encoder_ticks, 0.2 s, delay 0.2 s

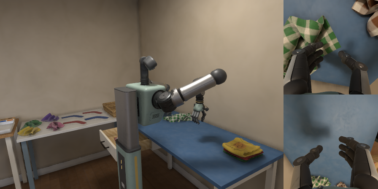R joints 122 33 -116 119 -71 19 -4, 463 -151 1022, 0 -1 -100, -100 6 0, 44, tips 0 -31 145, 23 30 147, 0 30 146, -23 30 147. L joints 99 42 -128 53 -67 27 19, 627 481 894, 0 -5 -100, -9 99 -5, 41, tips 0 30 145, 23 -28 147, 0 -28 147, -23 -28 147. Torso joints 745. Base. Camera -647 -1148 1559, 49 84 -21, 86 -51 -5
3432,2425,725,3397,1243,2263,2000,44,0,-31,145,23,30,147,0,30,146,-23,30,147,3175,2526,593,2646,1289,2357,2262,41,0,30,145,23,-28,147,0,-28,147,-23,-28,147,745,0,0,2048

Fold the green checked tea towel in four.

3431,2425,725,3397,1243,2263,2000,44,0,-31,145,23,30,147,0,30,146,-23,30,147,3163,2520,591,2628,1299,2363,2258,41,0,30,145,23,-28,147,0,-28,147,-23,-28,147,745,0,0,2048
